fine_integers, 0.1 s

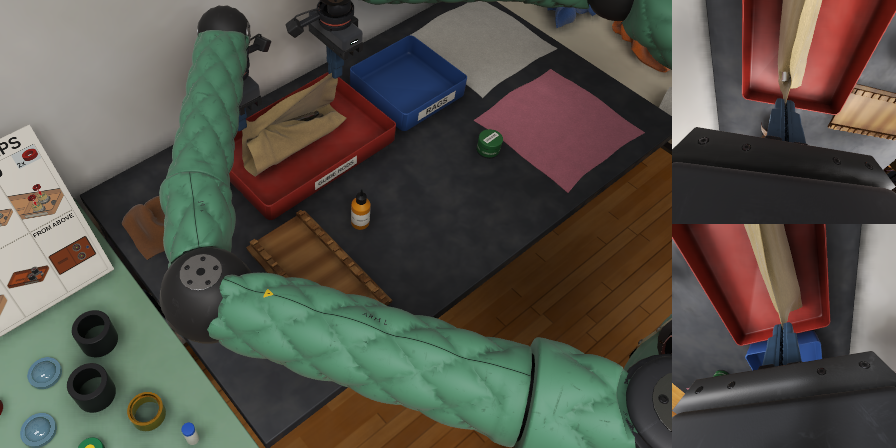R 950 14 144, 0 0 -100, 100 0 0, 2. L 950 248 143, 0 0 -100, -100 0 0, 2. Base. Camera 106 683 1091, 46 -37 -81, -62 -78 0
94955,1435,14418,-22227,-22202,-44,167,94994,24778,14327,22191,-22174,-7,176,0,0,0

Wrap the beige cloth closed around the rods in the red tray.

94913,1411,14420,-22223,-22206,-42,0,94980,24777,14460,22192,-22174,5,313,6,0,1
